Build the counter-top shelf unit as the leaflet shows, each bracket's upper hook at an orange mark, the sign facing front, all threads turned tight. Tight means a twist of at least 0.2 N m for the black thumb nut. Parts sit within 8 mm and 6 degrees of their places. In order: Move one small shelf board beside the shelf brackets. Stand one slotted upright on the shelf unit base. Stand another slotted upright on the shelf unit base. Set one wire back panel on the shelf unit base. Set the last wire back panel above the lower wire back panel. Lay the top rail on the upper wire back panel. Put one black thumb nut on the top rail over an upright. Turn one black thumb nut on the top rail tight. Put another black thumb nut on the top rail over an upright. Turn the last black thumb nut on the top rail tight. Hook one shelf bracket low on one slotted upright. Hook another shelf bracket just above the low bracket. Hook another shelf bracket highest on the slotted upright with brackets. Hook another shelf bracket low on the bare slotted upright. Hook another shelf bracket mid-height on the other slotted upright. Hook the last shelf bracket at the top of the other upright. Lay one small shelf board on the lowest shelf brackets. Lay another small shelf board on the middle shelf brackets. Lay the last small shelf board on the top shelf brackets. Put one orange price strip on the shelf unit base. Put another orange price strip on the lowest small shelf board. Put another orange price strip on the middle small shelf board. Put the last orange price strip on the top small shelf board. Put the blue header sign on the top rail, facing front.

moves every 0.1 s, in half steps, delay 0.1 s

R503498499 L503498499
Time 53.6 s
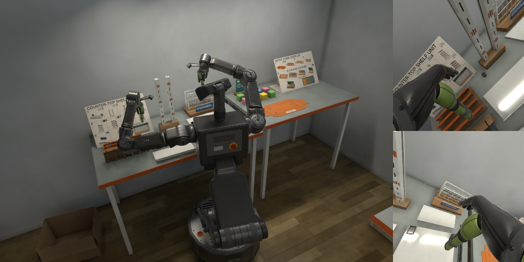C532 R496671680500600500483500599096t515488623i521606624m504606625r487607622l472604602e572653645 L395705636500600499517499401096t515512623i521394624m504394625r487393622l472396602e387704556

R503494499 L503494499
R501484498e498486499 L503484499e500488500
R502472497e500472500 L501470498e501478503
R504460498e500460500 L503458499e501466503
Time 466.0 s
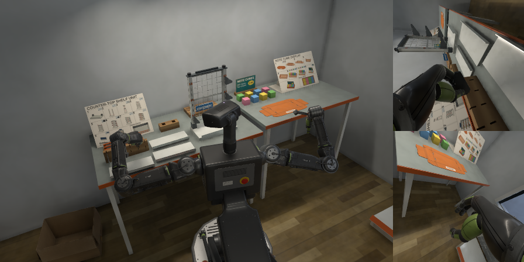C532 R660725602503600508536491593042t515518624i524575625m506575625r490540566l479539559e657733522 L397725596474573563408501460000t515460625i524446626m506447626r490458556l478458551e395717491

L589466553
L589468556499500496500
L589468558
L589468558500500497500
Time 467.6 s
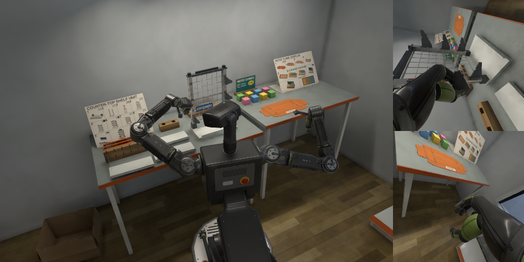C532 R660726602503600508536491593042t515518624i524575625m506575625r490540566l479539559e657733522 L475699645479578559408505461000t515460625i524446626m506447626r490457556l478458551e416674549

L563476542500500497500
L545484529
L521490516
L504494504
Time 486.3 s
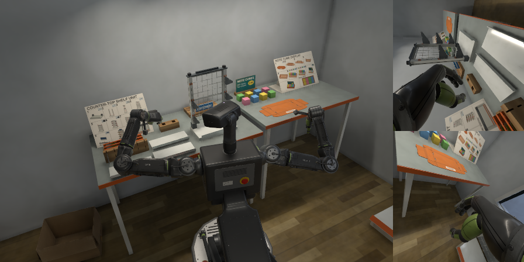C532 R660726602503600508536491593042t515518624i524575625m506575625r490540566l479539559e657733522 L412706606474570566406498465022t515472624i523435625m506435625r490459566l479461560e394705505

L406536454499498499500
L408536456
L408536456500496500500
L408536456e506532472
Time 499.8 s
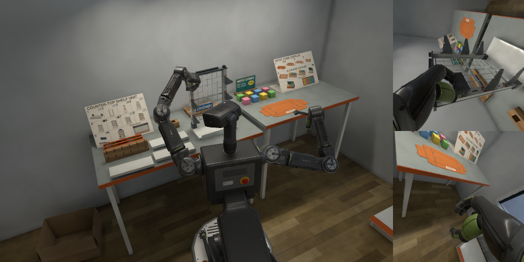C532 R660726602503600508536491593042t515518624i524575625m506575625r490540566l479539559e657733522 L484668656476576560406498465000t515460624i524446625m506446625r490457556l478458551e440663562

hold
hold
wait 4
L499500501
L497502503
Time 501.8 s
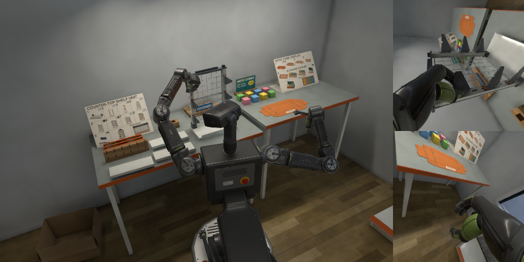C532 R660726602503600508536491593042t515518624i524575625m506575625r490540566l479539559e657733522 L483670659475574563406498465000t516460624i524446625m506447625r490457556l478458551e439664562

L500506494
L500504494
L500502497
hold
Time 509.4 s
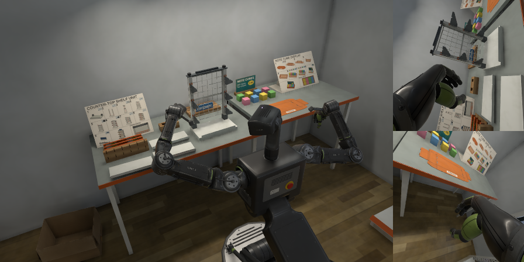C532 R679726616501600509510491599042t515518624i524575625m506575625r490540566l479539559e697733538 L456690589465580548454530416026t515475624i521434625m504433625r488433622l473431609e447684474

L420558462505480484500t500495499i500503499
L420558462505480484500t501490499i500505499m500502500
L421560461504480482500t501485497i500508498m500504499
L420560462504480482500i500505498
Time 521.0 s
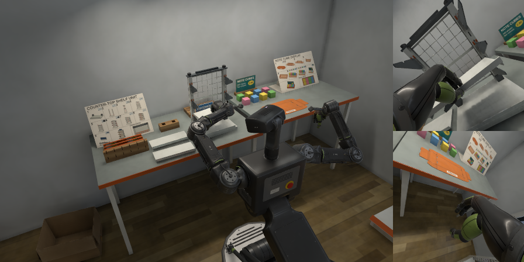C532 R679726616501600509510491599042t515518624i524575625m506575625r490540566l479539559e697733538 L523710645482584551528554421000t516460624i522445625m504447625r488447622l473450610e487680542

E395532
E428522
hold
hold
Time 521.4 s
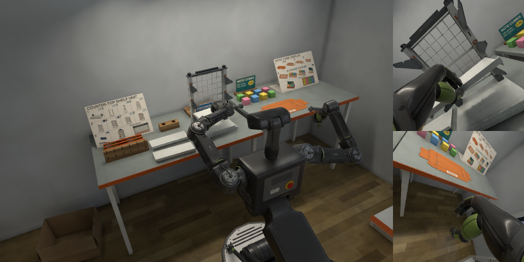C532 R679726616501600509510491599042t515518624i524575625m506575625r490540566l479539559e697733538 L523710645482584551528554421000t516460624i522445625m504447625r488447622l473450610e487680542

hold
hold
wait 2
L499498498
L500504502503504503500t499483493i498514494r500503499
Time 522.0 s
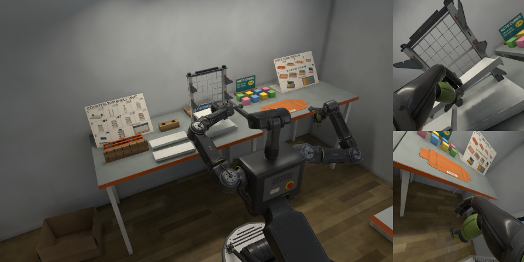C532 R679726616501600509510491599042t515518624i524575625m506575625r490540566l479539559e697733538 L523710645482584551527554421000t516460624i521445625m504447625r488447622l473450610e487681542

L500514506505508505500
L500516508504508507500
L500514506505508505500
L501508502
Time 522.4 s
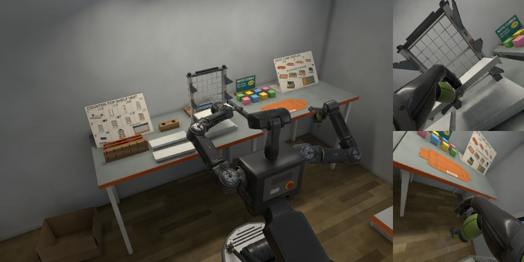C532 R679726616501600509510491599042t515518624i524575625m506575625r490540566l479539559e697733538 L524714647482582554521557421000t515460623i519445625m504448625r487448621l473450610e486683542

hold
hold
hold
hold
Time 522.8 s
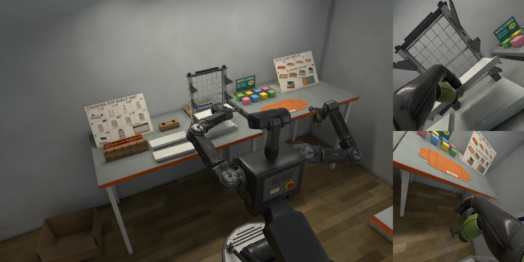C532 R679726616501600509510491599042t515518624i524575625m506575625r490540566l479539559e697733538 L524715647482582555520557421000t515460623i519445625m504448625r487448622l473450610e486684542

L498496500501500502500
L497498503
L497502505501502502500
L494504507501502502500
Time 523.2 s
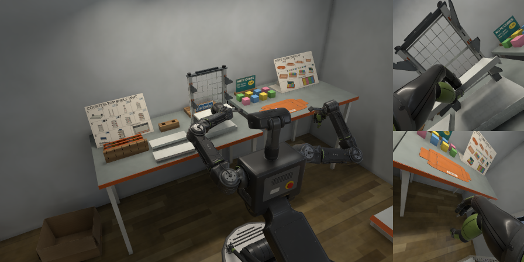C532 R679726616501600509510491599042t515518624i524575625m506575625r490540566l479539559e697733538 L524716648481582555519558421000t515460623i519445625m504448625r487448622l473450610e486684543

L494502507501502502500
L496502507501502502500
L497502505t498483493i501515493r501503499
L497502505501502502500
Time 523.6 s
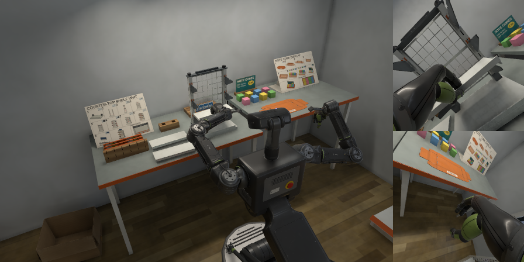C532 R679726616501600509510491599042t515518624i524575625m506575625r490540566l479539559e697733538 L523717650481581555518558420000t516460623i520445625m504448625r487448622l473450610e486685543

L497502505
L497502505i498512495
L495502505500500500500
L495504505498500500500
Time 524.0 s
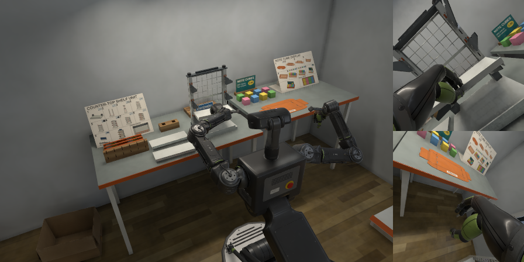C532 R679726616501600509510491599042t515518624i524575625m506575625r490540566l479539559e697733538 L522718652481582555517558420000t516461624i522446625m504448625r488448622l473450610e487687544

L498506501
L500506500498500500500
L499506498500500500500e504498501
L499508498504500501500e502500500
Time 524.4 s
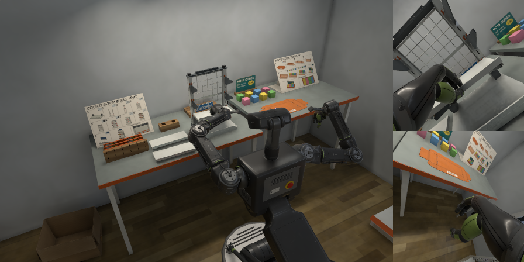C532 R679726616501600509510491599042t515518624i524575625m506575625r490540566l479539559e697733538 L522720652481582553517556419000t516461624i522445625m504448625r488448622l473450610e487687545

L499508496506500501500
L499506496506500501500
L499502498
hold
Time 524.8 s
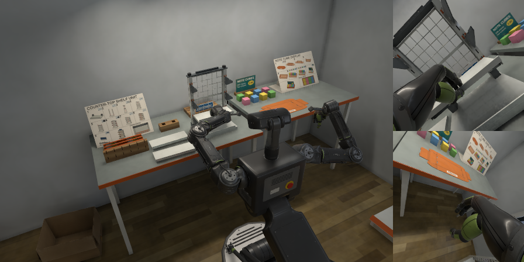C532 R679726616501600509510491599042t515518624i524575625m506575625r490540566l479539559e697733538 L522722652481581556517559421000t516461624i522445625m504448625r488448622l473450610e487688545

hold
L499496498
hold
hold
L499498498t499491497i499507497m500503498r500502499
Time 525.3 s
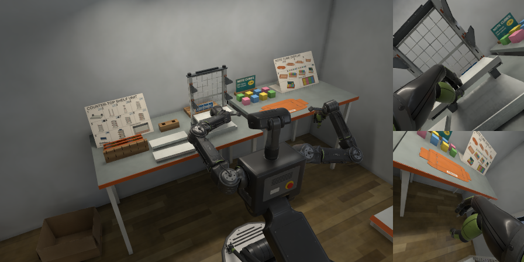C532 R679726616501600509510491599042t515518624i524575625m506575625r490540566l479539559e697733538 L522722652481581556517559421000t516461624i522445625m504448625r488448622l473450610e487688545

Lt500500501i500501500m500501500r500500501
Lt500502500i500498500m500498500r500498500l500498500
Lt500504500i500496500m500496500r500495500l500495500
Lt499511499i500490499m500491498r500488499l500487500
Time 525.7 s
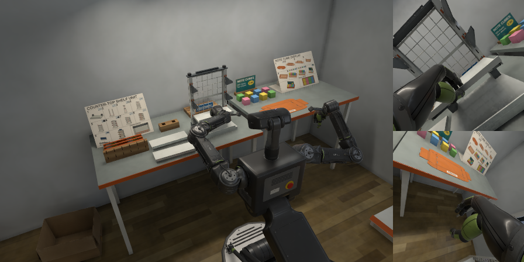C532 R679726616501600509510491599042t515518624i524575625m506575625r490540566l479539559e697733538 L522722652480580556516559421005t516464624i521442625m504445625r488445622l473447610e487688545

Lt499513500i500489500m500486500r500491499l499484500
Lt499509500i500493500m500490500r500491500l500488500
Lt500502501r500495500l500493500
L501488494
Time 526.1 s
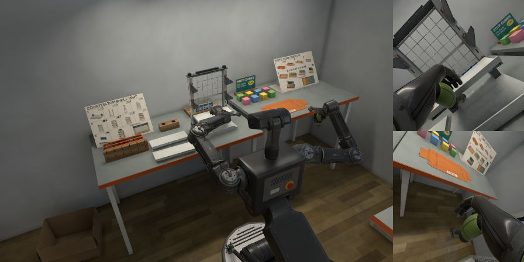C532 R679726616501600509510491599042t515518624i524575625m506575625r490540566l479539559e697733538 L522722652480580556516559421025t515474624i521433625m504433625r488434622l473432610e487688545

L504472484
L511462464
L520468439498500500500e483466477
L500484428e467470467
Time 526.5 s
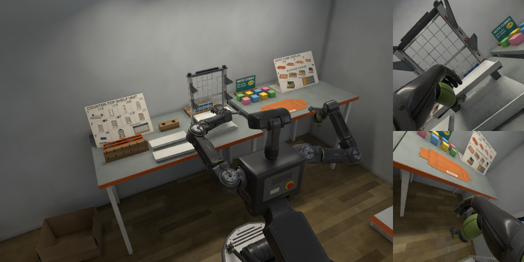C532 R679726616501600509510491599042t515518624i524575625m506575625r490540566l479539559e697733538 L525716643480581556516559421024t515473625i521433625m504433625r488433622l473432610e484684541

L458506428497498497500e445486457
L426524434495496497500e432502450
L414528439495496497500e429510445
L413532443495496497500e432514442
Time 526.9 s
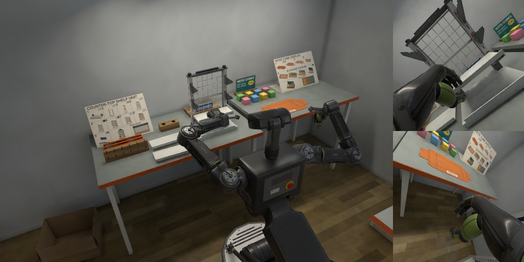C532 R679726616501600509510491599042t515518624i524575625m506575625r490540566l479539559e697733538 L510720629481582553519556420024t515473625i521433625m504433625r488433622l473432610e470683530

L413532443497496497500e436516436
L416530442497496497500e440518433
L416528442495496495500e444520428
L413530443495496497500e449522425
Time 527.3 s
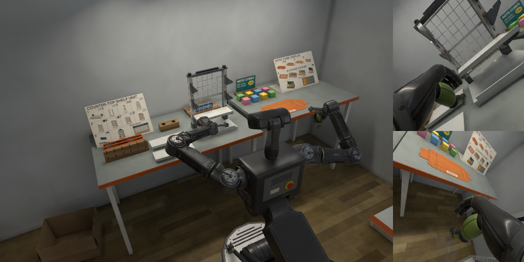C532 R679726616501600509510491599042t515518624i524575625m506575625r490540566l479539559e697733538 L494726618481584551523554419024t515473625i521433625m504433625r488433622l473432610e457687516

L413532443497496497500e454524422
L415530444497496497500e460524422
L415530444495496497500e465526419
L415532444495496497500e471528418
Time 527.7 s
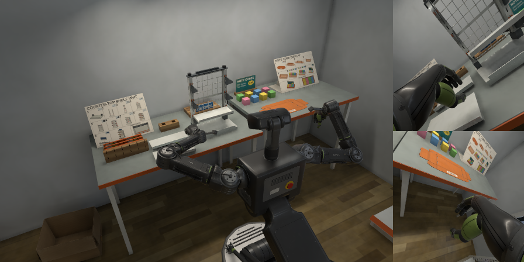C532 R679726616501600509510491599042t515518624i524575625m506575625r490540566l479539559e697733538 L473734604482586547527551418024t515473625i521433625m504433625r488433622l473432610e448693498

L415534444497496495500e476528416
L417534446497496495500
L418534450497496497500
L428534457497496497500
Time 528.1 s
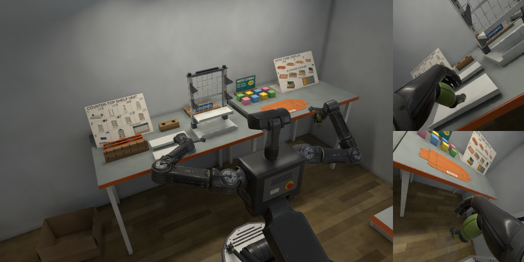C532 R679726616501600509510491599042t515518624i524575625m506575625r490540566l479539559e697733538 L456741593483588545530548418024t515473625i521433625m504433625r488433622l473432610e443699481

L444526467
L464516479498498500500
L484506492498498500500
hold
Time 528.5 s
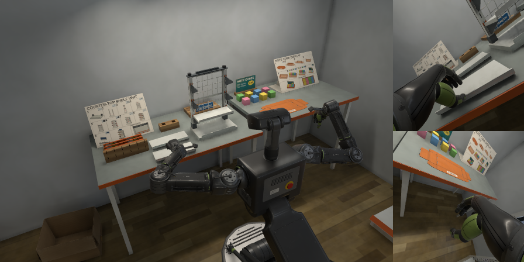C532 R679726616501600509510491599042t515518624i524575625m506575625r490540566l479539559e697733538 L449744589483588544532547418024t515473625i521433625m504433625r488433622l473432610e443702474

hold
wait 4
L500502502
hold
L500500502
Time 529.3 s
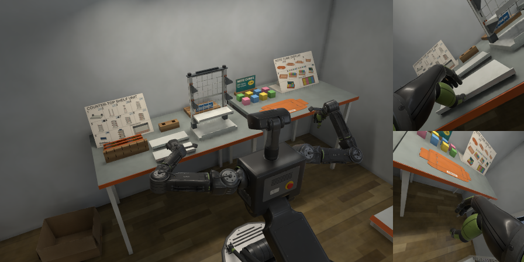C532 R679726616501600509510491599042t515518624i524575625m506575625r490540566l479539559e697733538 L450744589483588544532547418024t515473625i521433625m504433625r488433622l473432610e443702474

hold
hold
L501518502500502500500
L505536505498502501500
L503540505
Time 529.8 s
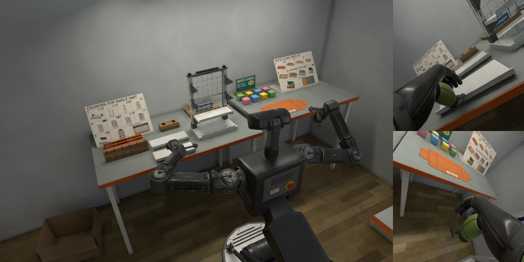C532 R679726616501600509510491599042t515518624i524575625m506575625r490540566l479539559e697733538 L450748590483588543531547417024t515473625i521433625m504433625r488433622l473432610e443703476

L500532502
L498518500
hold
L500500500
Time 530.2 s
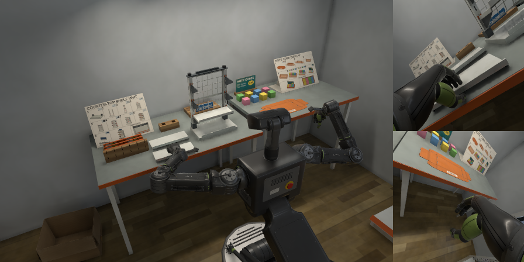C532 R679726616501600509510491599042t515518624i524575625m506575625r490540566l479539559e697733538 L451753590483589543531547417024t515473625i521433625m504433625r488433622l473432610e443705477

Lt500493500i500505500m500504500r500505500l500506500
hold
Lt500493499i500505500m500504500r500505500l500506499
Lt500494499i500505500m500505500r500505500l500506499
Lt499495500i500505500r500505500l500506500
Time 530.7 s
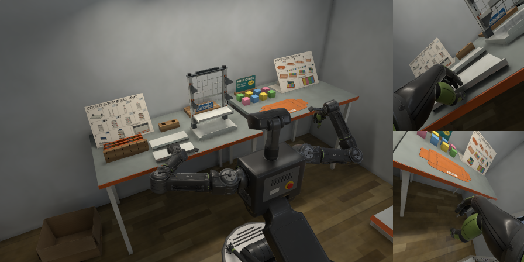C532 R679726616501600509510491599042t515518624i524575625m506575625r490540566l479539559e697733538 L451753590483589543531547417013t516466624i521438625m504438625r488439622l473438609e443705477

Li500505500m500505500r500505500
Lt500502500i500505500m500505500r500505500l500505500
Li500505500m500505500r500505500l500505500
Li500505500m500505500r500501500
